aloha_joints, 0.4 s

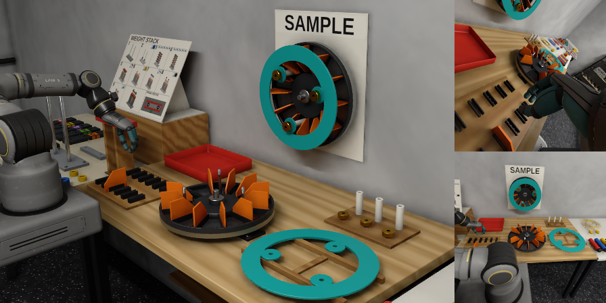R joints -98 75 -84 100 39 70 90, 424 190 941, 14 2 -99, 20 -98 1, 16, tips 13 25 105, 17 53 106, 3 54 105. Torso joints 576. Base. Camera -351 -1185 1430, 61 73 -31, 76 -65 -4
[-1.716, 1.314, -1.469, 1.753, 0.683, 1.220, 1.573, 0.20, 0.013, 0.025, 0.105, 0.017, 0.053, 0.106, 0.003, 0.054, 0.105, 0.576, 0.000, 0.000, 0.000]

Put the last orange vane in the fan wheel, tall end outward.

[-1.671, 1.423, -1.389, 1.564, 0.749, 1.414, 1.881, 0.20, 0.013, 0.025, 0.105, 0.017, 0.053, 0.106, 0.003, 0.054, 0.105, 0.576, 0.000, 0.000, 0.000]
